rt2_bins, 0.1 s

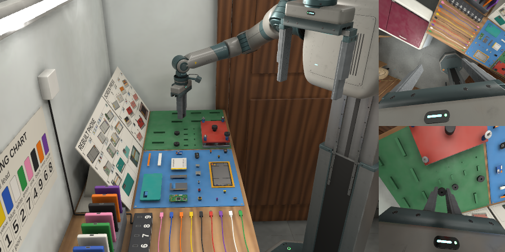R 211 -707 81, 1 -1 -100, 90 43 0, 25. L 500 152 562, 0 0 -100, 0 -100 0, 128. Base. Camera 1152 577 843, -54 -70 -46, -79 62 -2

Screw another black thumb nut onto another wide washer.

0 115 135 129 128 128 141 255 128 128 128 128 128 128 0 128 128 128
